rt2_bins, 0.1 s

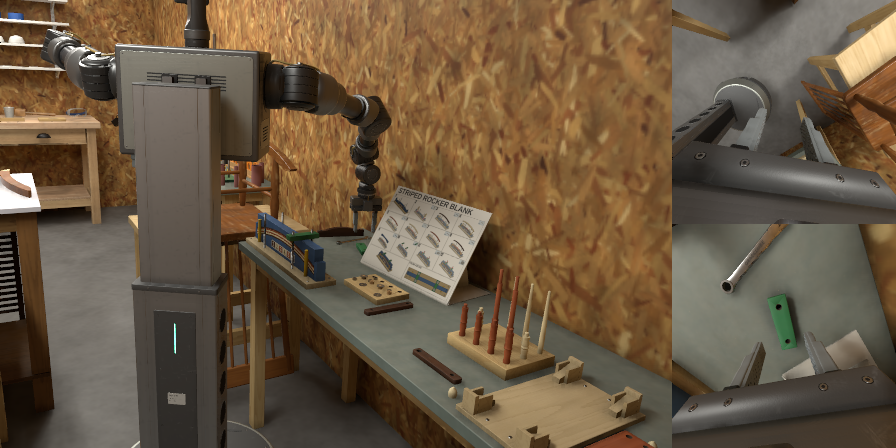R 577 -459 88, 0 0 -100, 21 -98 0, 55. L 447 315 307, 0 0 -100, 95 -32 0, 48. Base. Camera -1454 -441 667, 96 4 -27, 6 -100 5

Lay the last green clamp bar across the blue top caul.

0 129 128 118 128 128 128 164 128 128 128 128 128 128 144 128 128 128
